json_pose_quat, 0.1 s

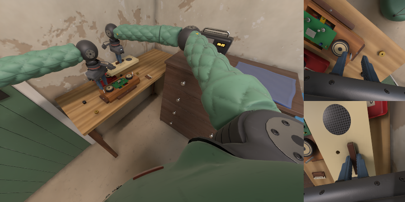R 957 -185 128, 0 0 -100, 93 38 0, 12. L 700 -8 133, 1 0 -100, -71 71 -1, 36. Base. Head -28 49. Camera 135 -38 545, 57 -31 -76, -48 -88 0
{"right": {"position": [0.957, -0.185, 0.128], "rotation": [0.001, 0.558, 0.830, 0.000], "gripper": 0.012}, "left": {"position": [0.700, -0.008, 0.133], "rotation": [0.004, -0.382, 0.924, -0.001], "gripper": 0.036}, "base": [0.000, 0.000, 0.000], "head": [-0.497, 0.848]}

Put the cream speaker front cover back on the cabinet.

{"right": {"position": [0.930, -0.135, 0.138], "rotation": [-0.002, 0.558, 0.830, 0.000], "gripper": 0.000}, "left": {"position": [0.668, 0.036, 0.125], "rotation": [0.002, -0.458, 0.889, 0.001]}}
